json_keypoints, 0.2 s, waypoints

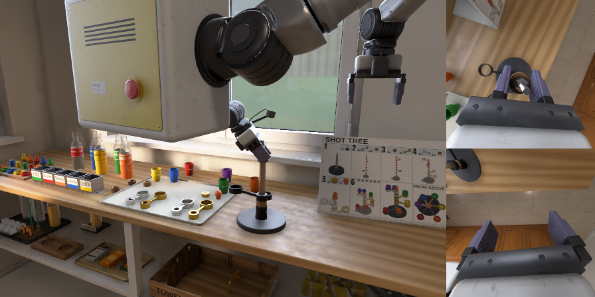R 398 -364 1238, 0 0 -100, 34 -94 0, 94. L 414 -55 1041, 27 -57 -77, -90 -44 1, 35. Base. Camera -432 -508 1294, 78 58 -23, 59 -81 0
{"right": {"points": [397.8, -364.2, 1358.0, 378.3, -310.7, 1237.9, 417.2, -417.9, 1238.0]}, "left": {"points": [380.9, 13.2, 1133.5, 389.1, -67.3, 1040.8, 438.3, -43.2, 1040.4]}, "base": [0.0, 0.0, 0.000]}

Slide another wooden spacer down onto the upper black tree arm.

{"right": {"points": [397.8, -364.2, 1358.0, 378.3, -310.8, 1237.9, 417.2, -418.0, 1238.1]}, "left": {"points": [372.0, 29.6, 1103.2, 389.1, -64.6, 1026.2, 436.5, -40.9, 1026.0]}, "base": [0.0, -0.1, 0.000]}
